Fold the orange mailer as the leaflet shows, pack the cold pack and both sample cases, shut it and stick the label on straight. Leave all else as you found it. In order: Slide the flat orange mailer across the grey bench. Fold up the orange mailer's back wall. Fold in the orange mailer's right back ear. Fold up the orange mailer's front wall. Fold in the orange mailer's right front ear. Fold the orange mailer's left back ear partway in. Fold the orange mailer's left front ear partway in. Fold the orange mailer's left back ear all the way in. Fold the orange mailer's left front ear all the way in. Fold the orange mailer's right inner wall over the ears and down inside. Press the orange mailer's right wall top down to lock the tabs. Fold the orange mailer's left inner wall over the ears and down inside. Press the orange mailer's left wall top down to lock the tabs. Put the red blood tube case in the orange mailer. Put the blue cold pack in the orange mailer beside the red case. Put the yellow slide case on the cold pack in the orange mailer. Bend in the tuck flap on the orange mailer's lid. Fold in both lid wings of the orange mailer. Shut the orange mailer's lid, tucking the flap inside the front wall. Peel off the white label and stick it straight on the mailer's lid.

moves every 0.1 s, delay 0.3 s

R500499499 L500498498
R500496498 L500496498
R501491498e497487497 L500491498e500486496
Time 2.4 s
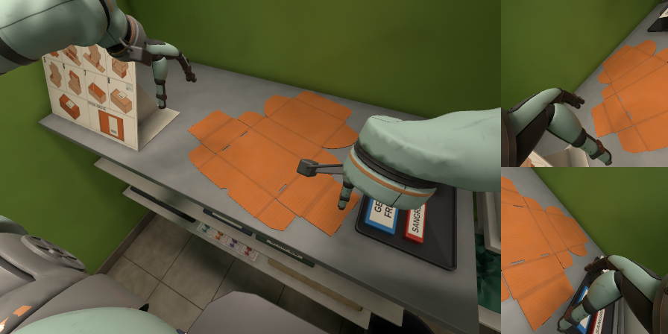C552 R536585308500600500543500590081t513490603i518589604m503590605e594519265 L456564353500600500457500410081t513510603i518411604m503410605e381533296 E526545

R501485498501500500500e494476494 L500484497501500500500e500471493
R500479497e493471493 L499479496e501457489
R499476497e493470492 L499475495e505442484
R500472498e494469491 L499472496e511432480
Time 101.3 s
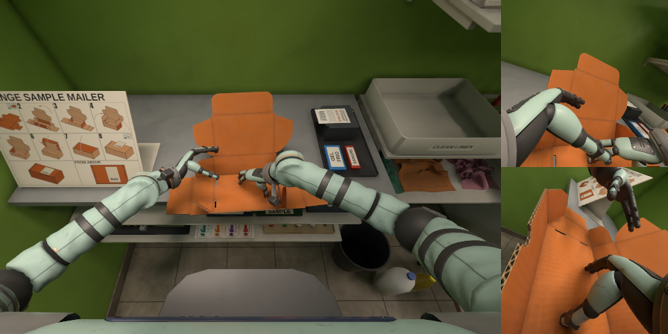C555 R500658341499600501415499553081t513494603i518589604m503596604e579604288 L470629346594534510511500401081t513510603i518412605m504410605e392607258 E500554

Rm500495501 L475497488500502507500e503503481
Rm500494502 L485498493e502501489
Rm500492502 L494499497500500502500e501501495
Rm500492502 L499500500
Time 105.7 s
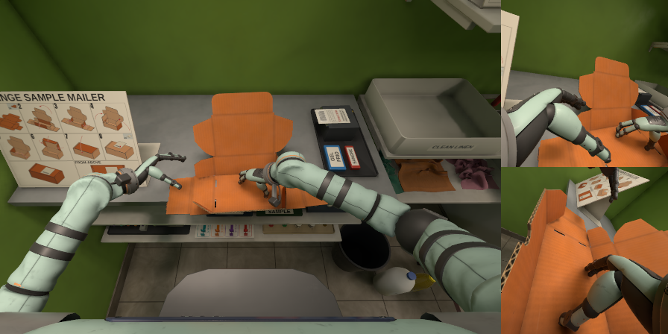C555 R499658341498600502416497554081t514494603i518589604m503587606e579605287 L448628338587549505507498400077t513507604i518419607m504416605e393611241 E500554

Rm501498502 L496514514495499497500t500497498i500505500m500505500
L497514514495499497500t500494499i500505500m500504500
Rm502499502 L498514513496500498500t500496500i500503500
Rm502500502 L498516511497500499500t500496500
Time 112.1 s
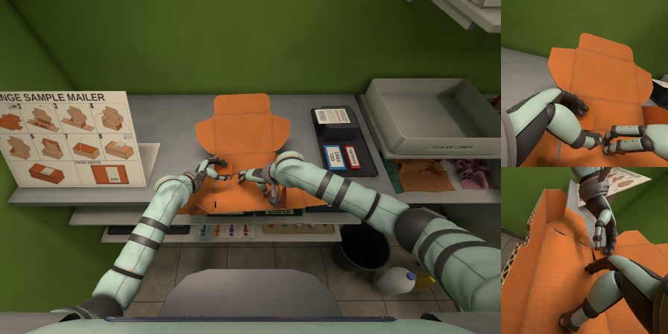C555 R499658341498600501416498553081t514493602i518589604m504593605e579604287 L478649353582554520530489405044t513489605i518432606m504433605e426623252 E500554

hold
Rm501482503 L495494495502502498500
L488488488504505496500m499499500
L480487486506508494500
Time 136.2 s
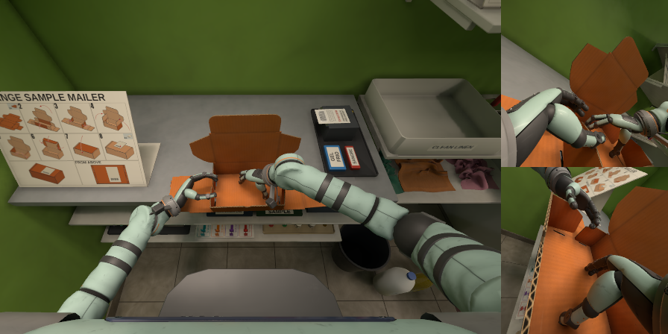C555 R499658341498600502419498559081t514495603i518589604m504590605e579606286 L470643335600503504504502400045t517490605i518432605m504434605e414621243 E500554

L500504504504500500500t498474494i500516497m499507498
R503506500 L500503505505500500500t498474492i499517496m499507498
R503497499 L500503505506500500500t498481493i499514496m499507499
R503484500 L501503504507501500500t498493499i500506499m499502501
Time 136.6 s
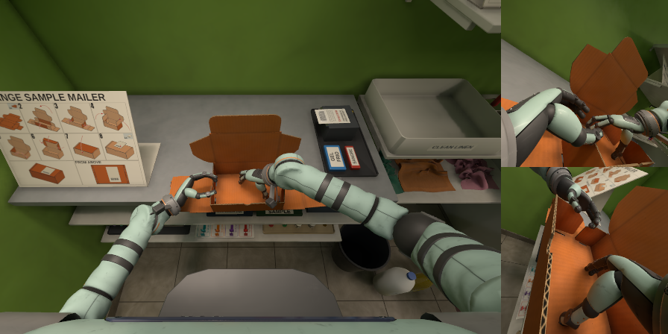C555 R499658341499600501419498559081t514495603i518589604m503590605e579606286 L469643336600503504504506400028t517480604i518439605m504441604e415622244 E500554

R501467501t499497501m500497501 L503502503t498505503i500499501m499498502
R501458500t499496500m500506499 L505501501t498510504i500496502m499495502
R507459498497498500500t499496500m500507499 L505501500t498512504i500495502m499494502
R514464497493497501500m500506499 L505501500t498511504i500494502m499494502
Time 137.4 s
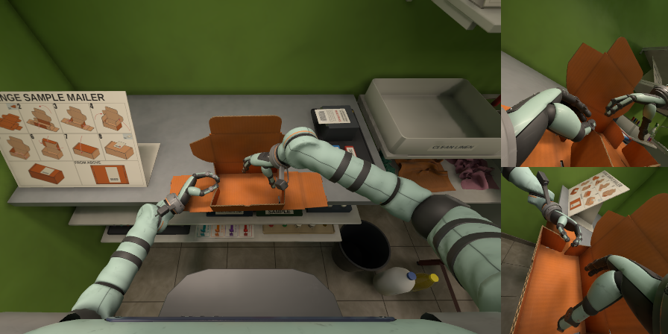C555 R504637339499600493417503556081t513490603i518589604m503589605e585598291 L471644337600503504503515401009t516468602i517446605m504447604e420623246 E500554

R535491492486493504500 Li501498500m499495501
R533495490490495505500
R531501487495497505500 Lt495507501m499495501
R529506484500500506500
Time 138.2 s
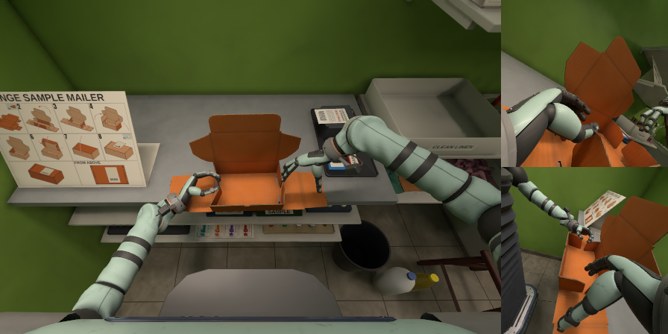C555 R532632330490594466409505540081t513490603i518589604m503589605e605588283 L472644337600503504503515401018t517473603i518441605m505445604e420623246 E500554

R521521476514508509500
R521521476514509509500
R521521476514509509500
R521522476514508509500
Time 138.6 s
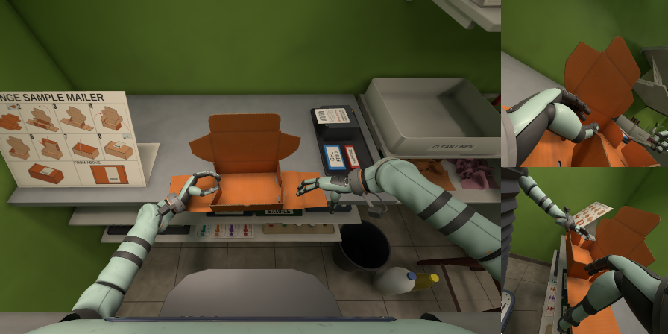C555 R543641320472595489416482550081t513490603i518589604m503589605e613596258 L472644337600503504503515401019t517474603i518441605m505444604e419623246 E500554

R520523478514508508500
R519525481514509508500
R515532489514509508500
R509538498514509508500
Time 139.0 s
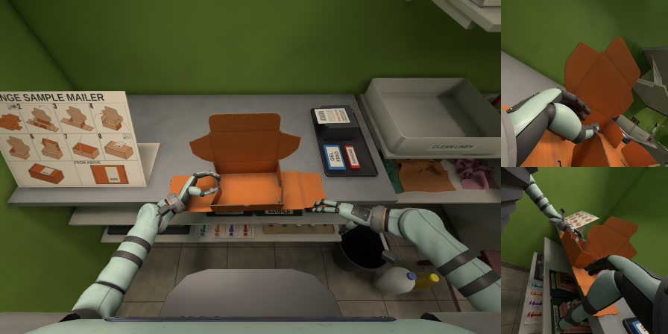C555 R552651310459590513427458554081t513490603i518589604m503589605e611601230 L471644337600503504503515401019t518474603i518441605m505444604e419623246 E500554

R506541504514508509500
R504540507513508508500
R500524506508505504500
R498507503
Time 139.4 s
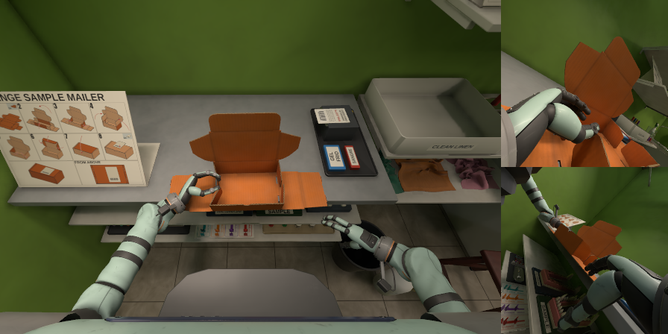C555 R559666307451578538442438552081t513490603i518589604m503589605e594612216 L472644337600503504503515401020t518474603i518441605m504443604e419623246 E500554

R499500501500500499500
hold
hold
hold
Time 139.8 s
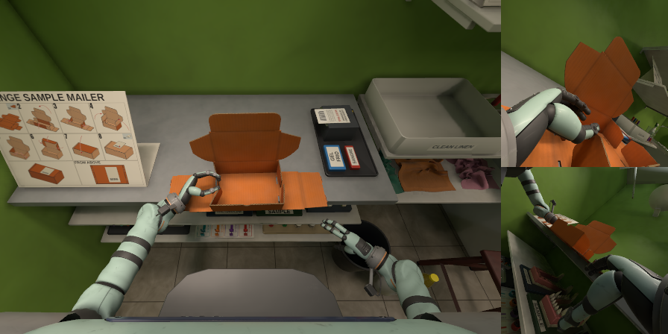C555 R560674308449571549449429549081t513490603i518589604m503589605e582619221 L472644337600503504503515401020t518475603i518441605m504444604e419623246 E500554

hold
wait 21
R498504510 L498503501502500501500
R498508518500501500500 L499503501504500501500
R498506519 L499503501505500500500t495505501m499498501
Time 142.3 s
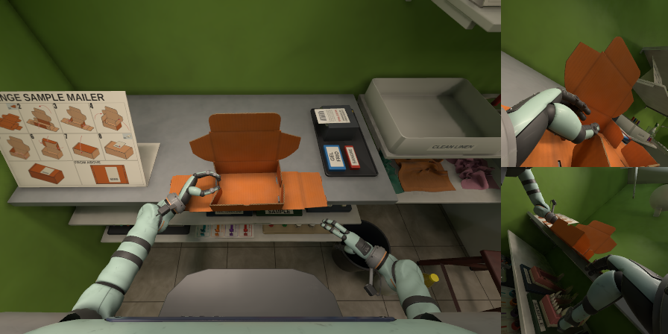C555 R560674308449571549449429549081t513490603i518589604m503589605e582619221 L472644337600503504503515401020t518475603i518441605m504444604e419623246 E500554

R499501518 L498503501505500500500i500501500
R499499517 L499503501504500500500t494505501
R499496514 L499503501504500500500t493507501
R499484510 Lt492508501
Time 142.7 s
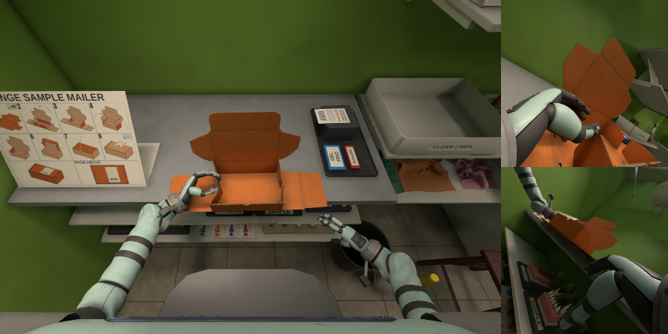C555 R559677315449570549449429549081t513490603i518589604m503589605e581620227 L472644337600503504503521402019t518474603i518441605m504444605e421623247 E500554

R499472506 Lt490509502m499497501
R499468503 Lt490510502m498497501
R498467502501499501500 Lt489511501
R494467503502496503500 Lt489512501
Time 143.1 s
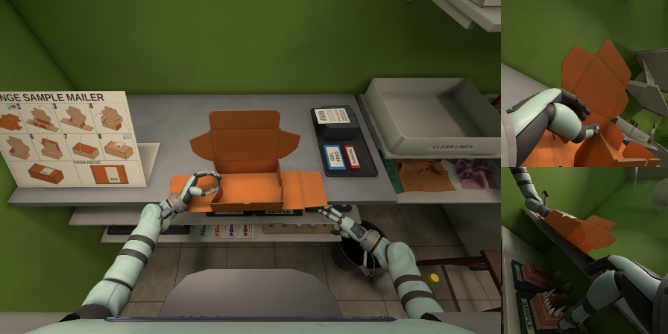C555 R559672320449571549449429549081t513490603i518589604m503589605e582620230 L472644338600503504503526403019t518474603i518442605m504443605e423623248 E500554

R491468505503494503500e513494501 Lt488513500
R488470505503493504500m500501499e511495504 Lt488514500m498498500
R484472505503492504500m500502499e508497507 Lt487515500
R481474506503491504500e506499510 Lt487516500
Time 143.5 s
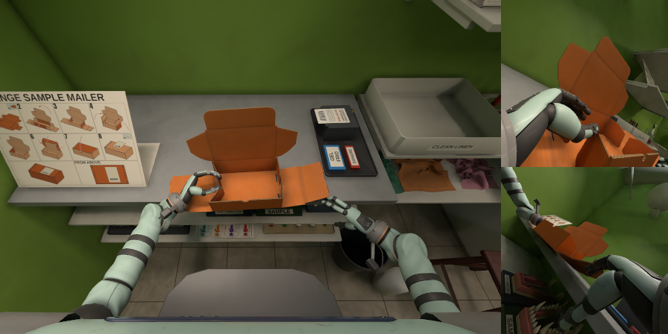C555 R558658321446569548449428546081t513490603i518589604m503589606e587618226 L472644338600503504503526404019t516474604i518442605m504442606e423623248 E500554

R479476507503491505500e504500513 Lt487517500
R476479507503490504500 L497505499500500501500t486517500
R473481507503490504500m500499501 Lt485518500
R471484506502490503500 Lt485518500
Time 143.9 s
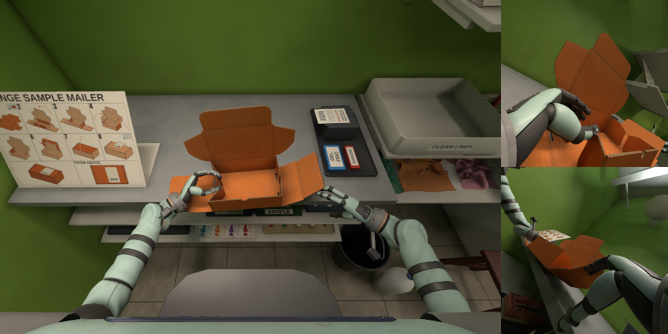C555 R551647323436563544448423537081t512490603i517588604m503590605e591616229 L472644338600503504503526404021t515475604i518442605m503442605e423623248 E500554

R471486506501489503500i501502499 Lt486517499m499497500
R472489505501489502500i501503499 Lt495507499
R475492504501490501500 Lt507489500i499503499m500502499
R485495502500494501500 Lt511477498i499508498m501506499
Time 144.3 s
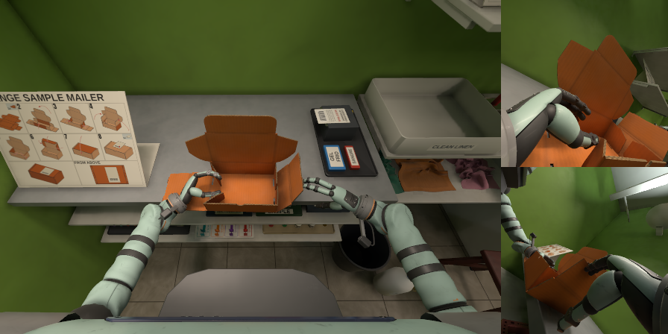C555 R539639325427558535448419526081t512490603i517588604m503590605e591617236 L472645338600504504503526404035t504489604i518442605m503441605e423623248 E500554

Ri500501499 Lt510471495i499512497m501508498
L500498498t506485497i500506499m501504499
R500499499i500499500 Lt503497500i500499500m500501500
Ri500497501 Lt501515504i501490502m500495501
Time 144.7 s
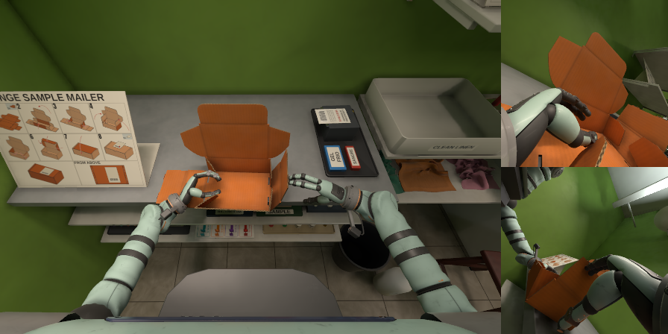C555 R531636326422556527447417519081t512490603i518590604m503589606e590617243 L472645337600504504503526403026t507482604i517445604m503442605e423623247 E500554

Ri499495502 Lt500518504
Ri499494502 Lt500516503
Ri499495502 Lt500511501m500499501
hold
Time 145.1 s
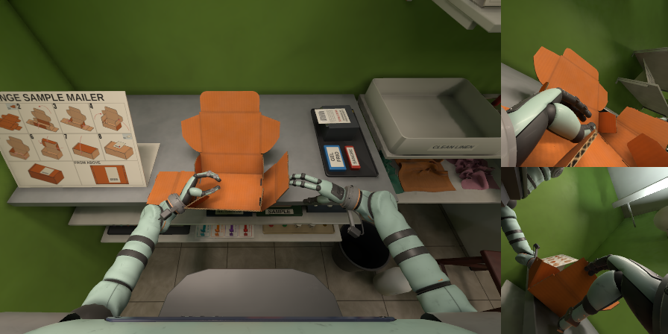C555 R531637327422556527447417519081t512490603i518588604m503589606e590617244 L472645337600504504503526403016t513474603i518446604m504444604e423623247 E500554

Ri500504499 Lt500501500
Ri501506498m500501499 Lt500496500
Lt500493500
R501504494500506498500i500505499 L498493500
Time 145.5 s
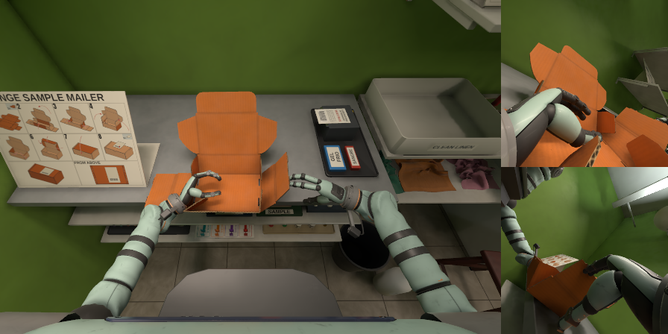C555 R531637327422556527447417519081t512490603i517582606m503589606e590617243 L472645337600504504503526403032t513487605i518442605m504442605e423623247 E500554

R503509490499511497500 L497489501e492498499
R502505492i500503499 L498492499
R500500496500502500500
R500500499 Lt500499500
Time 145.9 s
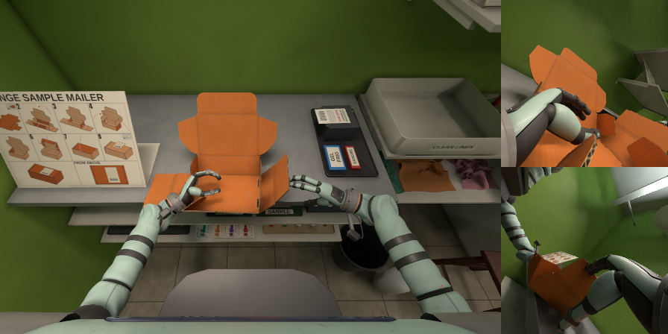C555 R531638325425558531447418523081t512490603i518589604m503590605e589618240 L471644337600504504503526403026t513481605i518442605m504442605e423623247 E500554

hold
Ri500500499
Ri500499500
hold
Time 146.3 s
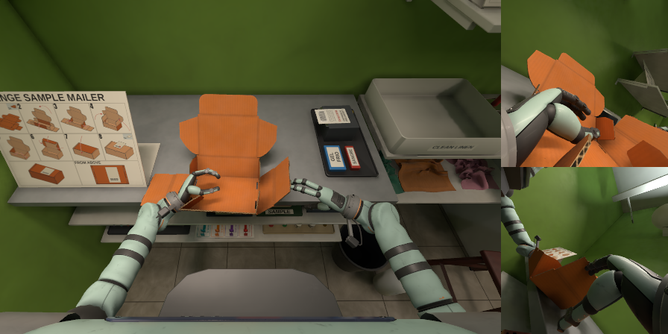C555 R532640324426558534447419525081t512490603i518590604m503590605e588618237 L471643338600504504503526403025t513480605i518442605m504442605e421623247 E500554

R500499498500501500500i500499500 L499498499
R501500497500502499500i500498500 L498496499
R501503494500505499500i500497501 L497493499
R503509490499511498500i500495502 L497489500
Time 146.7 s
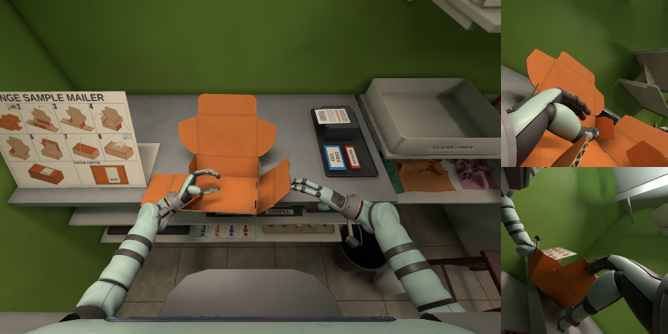C555 R532640324426558534447419525081t512490603i518589604m503590605e588618236 L471643338600504504503526403025t513480605i518442605m504442605e421623247 E500554

R506513486498515496500i500499501 L494486500t499504500i500496501m500496500
R508515486498515496500i500502500 L488488499498501500500t499509500i500490501m500491500
R509517488498513497500i500504499 L484491498496502500500t500514499i500486500m500486500
R511519492498510497500i500503499 L483492498496502501500t500517499i500483500m500483500
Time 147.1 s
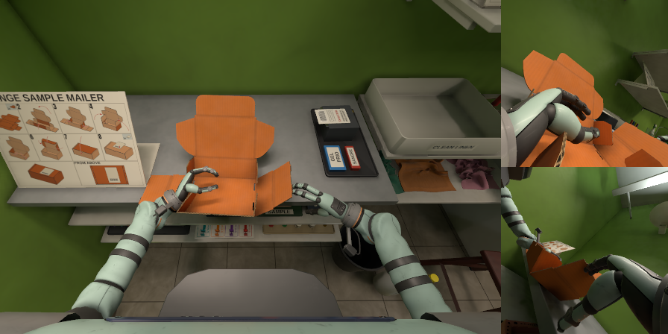C555 R533642322431560540448420531081t512490603i518586605m503590605e586619230 L470640338600504504503526403025t513480605i518442605m504442605e419623246 E500554

R513521494497508496500 L484492498496502501500t500518500i500482500m500482500
R512522495497507496500 L484493499496501501500t500518499i500483499m500482500
R509519496497506498500i500501500 L485494500496501501500t500512498
R505510498 L487495501496502501500m500494499
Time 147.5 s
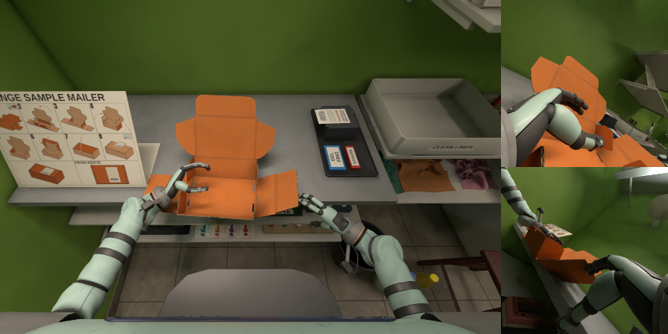C555 R539652317444566551452424544081t512490603i518588604m503590605e580619219 L463636337600505501500521402057t513495605i518425606m503425606e413621246 E500554

L491496505496502501500
L496499512496502501500
L499501513497502501500
L500501507498501500500
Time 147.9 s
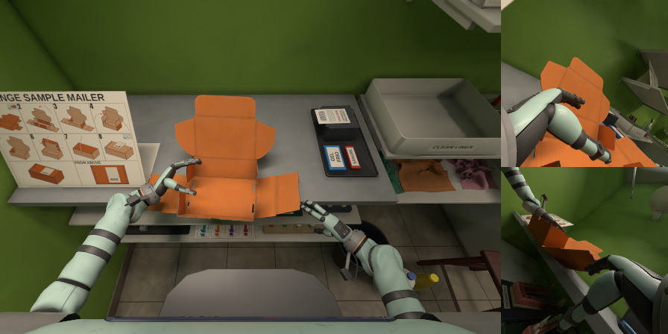C555 R542659316449569552453427550081t512490603i518590604m503590605e577619216 L457634338600507499498514401081t513510603i518412605m503411605e406618245 E500554

hold
R500498499
hold
hold
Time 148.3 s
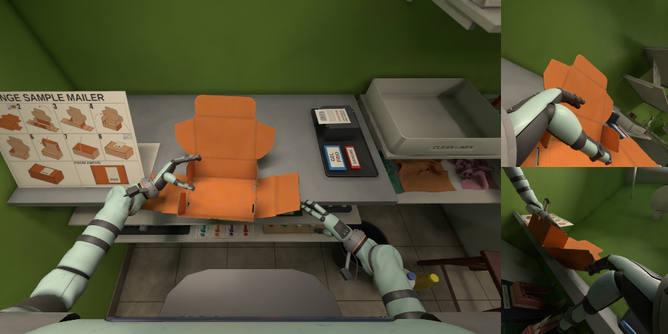C555 R542659316450569552453427550081t512490603i518589604m503590605e577619216 L456635341600507496495510401081t512510603i518412605m503411605e404616250 E500554

hold
hold
hold
hold
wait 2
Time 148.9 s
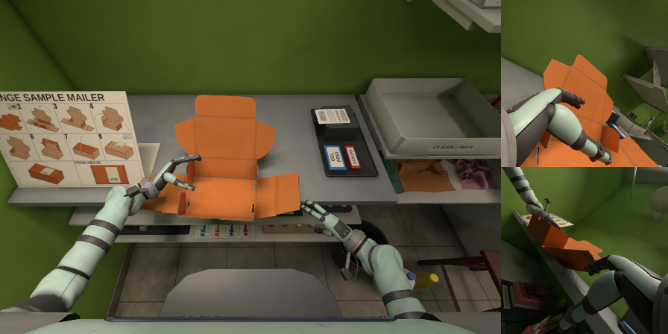C555 R542659316450569552453427550081t512490603i518589604m503590605e577619216 L456634341600507496495510401081t512510603i518412605m503411605e404616250 E500554

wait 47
R507476496498494494500
R512453493496489489500
R505449497495486487500
R494454505494485486500
R478461516494484486500
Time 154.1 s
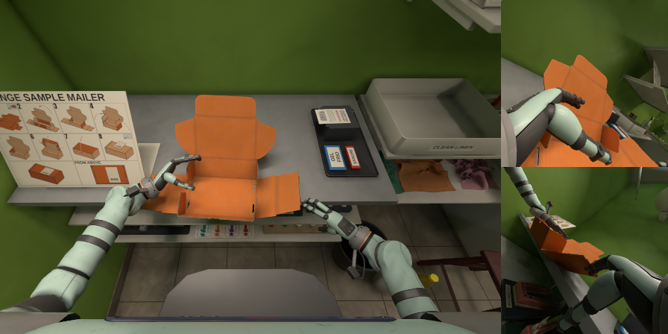C555 R544652315451573548445432548081t512490603i518589604m503590605e582618216 L457634341600507496496510401081t512510603i518412605m503411605e405616250 E500554

R465466525494483485500
R459470529493484485500
R457473529493485485500e493488586
R455479527494485485500e478490582
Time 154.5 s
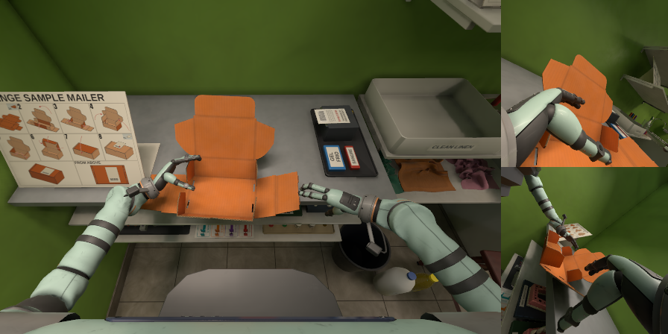C555 R538634319460586530422450538081t512490603i518589604m503590605e607605231 L456634341600507496496510401081t512510603i518412605m503411605e404616251 E500554

R453487525495486487500 L500498499
R451496522495488489500
R448503521496489490500
R447506521496489490500
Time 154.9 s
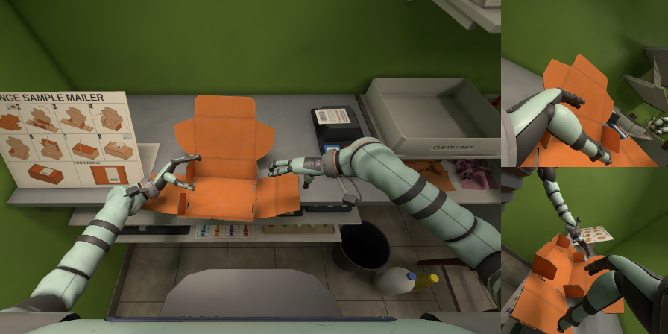C555 R520624330476596514406474522081t512490603i518589604m503590605e606600267 L456635341600507496496510401081t512510603i518412605m503411605e404616250 E500554

R448508520496489490500
R454511518497491491500
R462515515498493493500
R477522510499495497500
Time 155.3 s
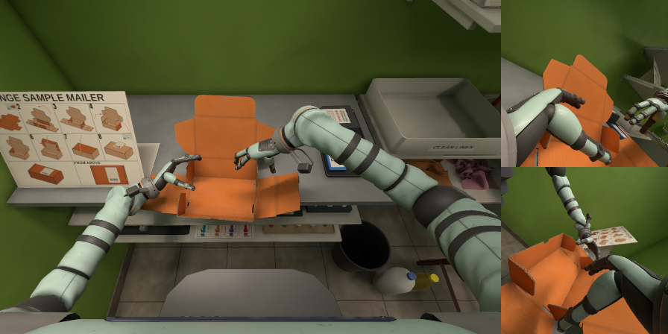C555 R498627340491600504401491506081t512490603i518589604m503590605e585594294 L457634341600507496496510401081t512510603i518412605m503411605e404616250 E500554

R490529505500498499500
R498533503
R501534503
R501533503
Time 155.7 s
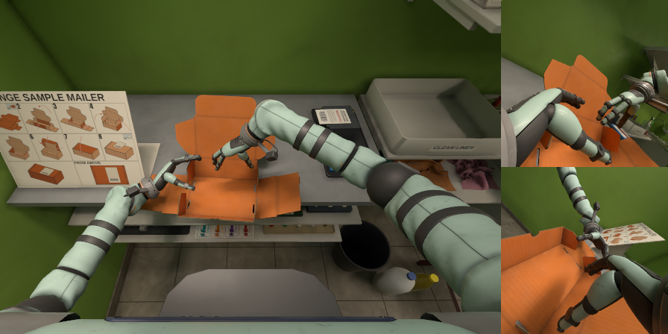C555 R485636346500600499400500496081t512490603i518589604m503590605e565590303 L457634341600507496496510401081t512510603i518412605m503411605e405616250 E500554

R502530504
R507519507
R512507509
R517500508500499500500
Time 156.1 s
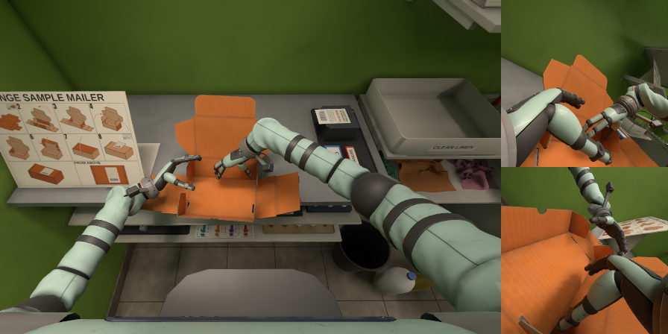C555 R484651348500600500400500496081t512490603i518589604m503590605e557595301 L456634341600507496496510401081t512510603i518412605m503411605e404616250 E500554

R519498506500498500500
R520499505501497500500
R519499504
R519498504500498500500t500499500
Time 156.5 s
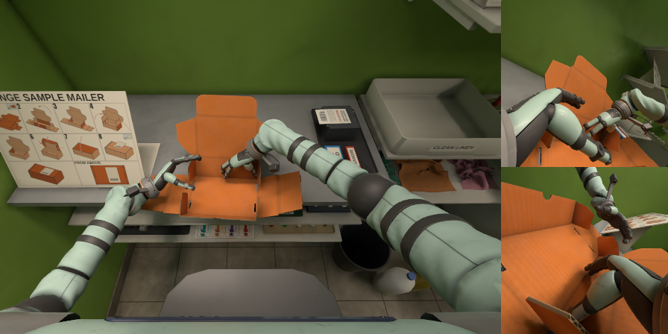C555 R490655352500600499400500495081t513490603i518589604m503590605e556595300 L457634341600507496496510401081t512510603i518412605m503411605e405616250 E500554

R519498504500497500500
R518499505500497500500
R518499505500498500500
R511498502
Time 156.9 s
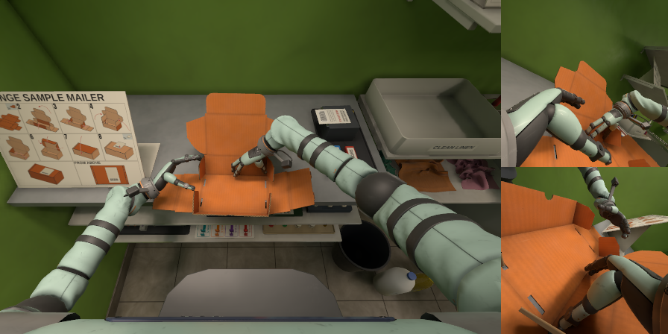C555 R498655355500600500400500491081t513490603i518589604m503590605e560594301 L457634341600507496496510401081t512510603i518412605m503411605e404616250 E500554

R503497498
R496490493
R492481489
R494464487
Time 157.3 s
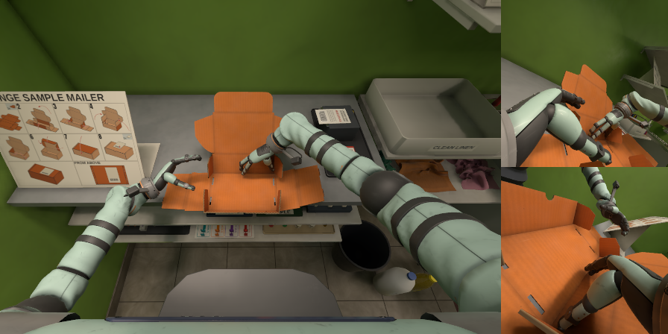C555 R503655356500600500401500489081t513490603i518589604m503590605e562594301 L457634341600507496496510401081t512510603i518412605m503411605e404616250 E500554

R499450485 L502499499
R509451484500502503500 L509499499500499500500
R520459483501505506500 L516498500500498500500
R535472480502509510500 L519498500
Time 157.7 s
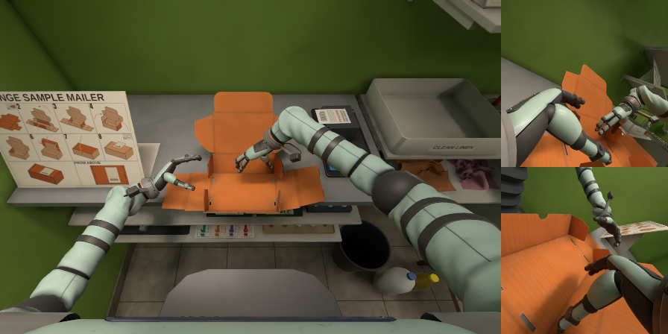C555 R501643352500600501401500489081t513490603i518589604m503590605e567593301 L457634341600507496496510401081t512510603i518412605m503411605e405616250 E500554

R548483477503512513500 L520498499500498500500
R555489476504514515500 L520498499
R557492476505515516500e547515435 L518498499500498500500
R556494475505515516500e538514430 L511498500
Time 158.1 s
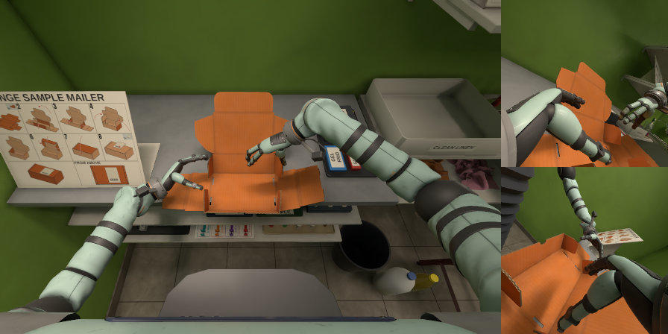C555 R511628344490599505401490499081t513490603i518589604m503590605e586592295 L463634341600507498498510401081t512510603i518412605m503411605e407618249 E500554

R553497475505515516500
R548506473505516517500
R544515471505517517500 L499499499
R540525468505517517500
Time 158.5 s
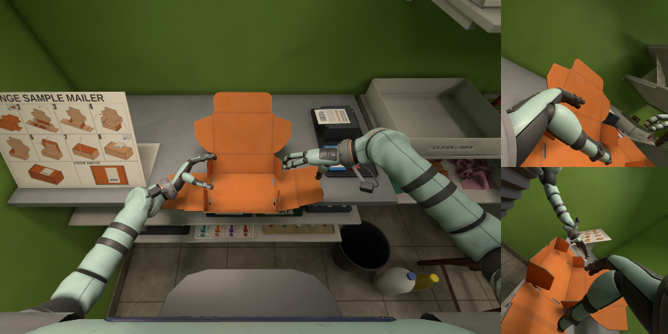C555 R532625336471595515407469517081t513490603i518589604m503590605e606598268 L468634342600507501500510401081t512510603i518412605m503411605e410619249 E500554

R535533467505517517500
R530539468505517516500
R522544473505515514500
R508550483504511510500
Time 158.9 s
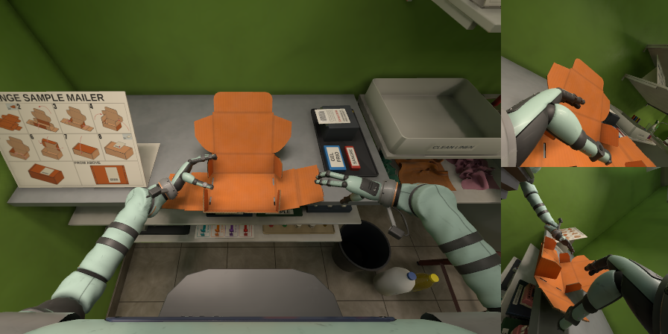C555 R552633322451581533427442536081t513490603i518589604m503590605e608605235 L469634342600507501500510401081t512510603i518412605m503411605e410619250 E500554

R496551493502507506500
R494532498500504503500
R498510500
hold
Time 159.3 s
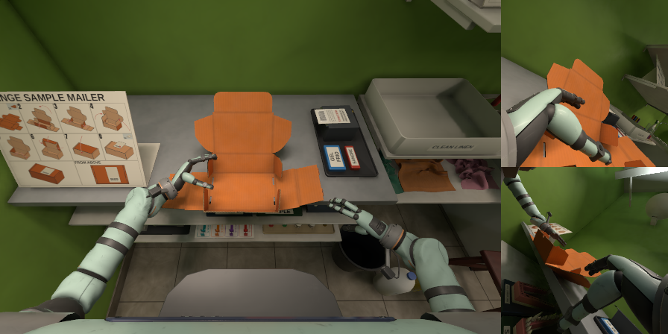C555 R559652314445568548448427544081t513490603i518589604m503590605e590614217 L469634342600507501500510401081t512510603i518412605m503411605e410619250 E500554

R500499499
hold
hold
hold
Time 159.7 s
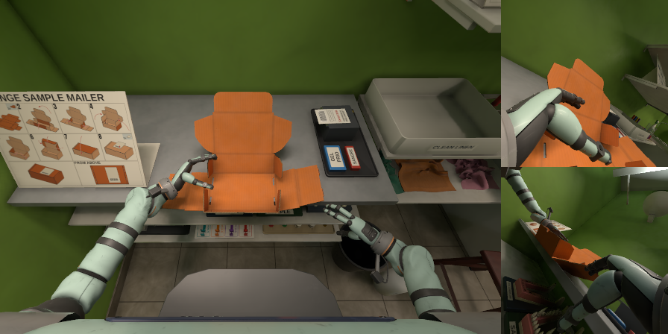C555 R558658313445567549450426545081t513490603i518589604m503590605e585617218 L469634342600507501500510401081t512510603i518412605m503411605e410619250 E500554

L499499500
hold
hold
L500498499
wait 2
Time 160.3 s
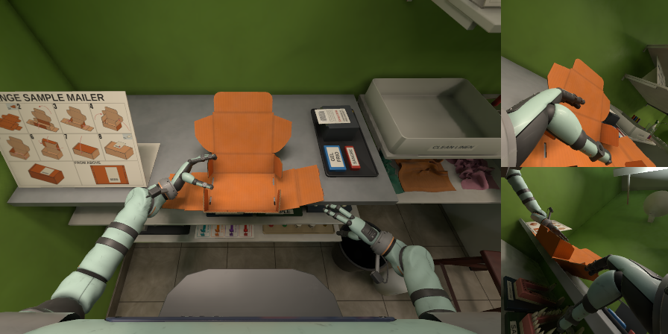C555 R558658313445567549450426545081t513490603i518589604m503590605e585617218 L469634342600507501500510401081t512510603i518412605m503411605e410619250 E500554

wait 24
L498503505496500500500
L496508509491501500500
L497509507490501500500
L500508502491500501500e489494506
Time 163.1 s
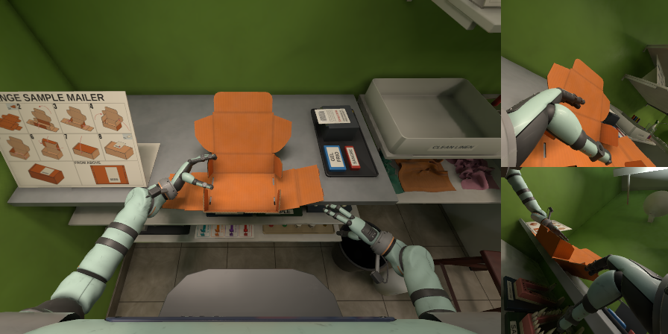C555 R558658313445567549450426545081t513490603i518589604m503590605e585617218 L469634342600507501500510401081t512510603i518412605m503411605e410619250 E500554

L500504495494499501500
L500501489496499501500
L500500488496500501500
L500501488496500502500
